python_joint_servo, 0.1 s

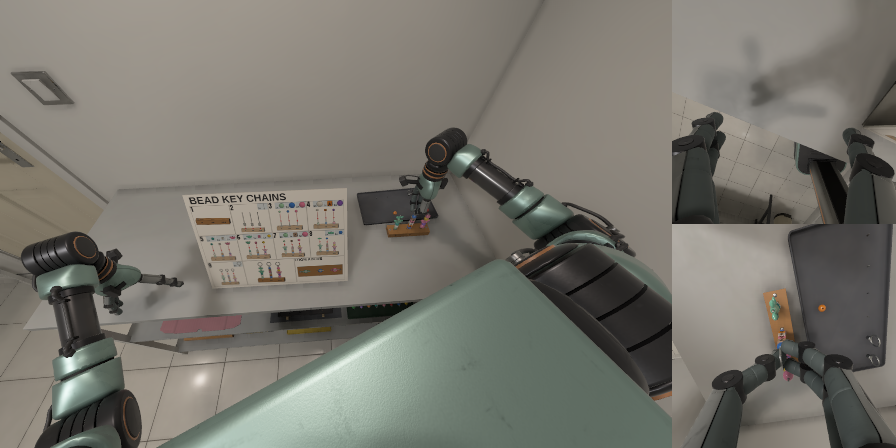R joints 1 61 106 62 -98 44, 416 -469 926, 0 0 -100, 87 -50 0, 0, tips 0 -6 145, 12 5 146, -12 7 147. L joints 23 17 90 17 -113 90, 522 340 876, 0 0 -100, 0 -100 0, 126, tips 0 75 145, 12 -74 147, -12 -74 147. Torso joints 734. Base. Camera 119 -33 1486, 52 -26 -81, -44 -90 0
right.servo_j([0.015, 1.068, 1.848, 1.086, -1.716, 0.766])
right.gripper.move(0.000)
right.move_thumb(0.000, -0.006, 0.145)
right.move_index(0.012, 0.005, 0.146)
right.move_middle(-0.012, 0.007, 0.147)
left.servo_j([0.407, 0.295, 1.567, 0.294, -1.975, 1.569])
left.gripper.move(0.126)
left.move_thumb(0.000, 0.075, 0.145)
left.move_index(0.012, -0.074, 0.147)
left.move_middle(-0.012, -0.074, 0.147)
torso.move(0.734)
base.move(0.000, 0.000, 0.000)

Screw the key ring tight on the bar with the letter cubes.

right.gripper.move(0.003)
right.move_thumb(0.000, -0.011, 0.145)
right.move_index(0.012, 0.010, 0.146)
right.move_middle(-0.012, 0.011, 0.147)
